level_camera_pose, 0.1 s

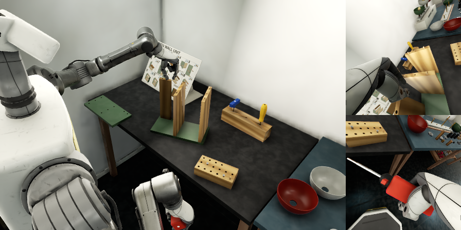R 6 908 540, -38 92 7, 92 39 -7, 0, tips 17 41 129, 23 57 131, 6 49 130, -11 55 129. L -10 665 1166, 0 100 0, -99 0 -17, 6, tips 16 -35 134, 17 -66 136, 7 -47 80, -11 -44 71. Base. Camera 1736, 0 61 79, 100 0 0
R502727385462592507592539493000t500500500i500500500m500500500r500500500 L498666541500600500401500483006t500500500i500500500m500500500r500500500 B500500500

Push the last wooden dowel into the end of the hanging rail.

Rt492520493i498489495r500498499 L504667530500600500402500482006
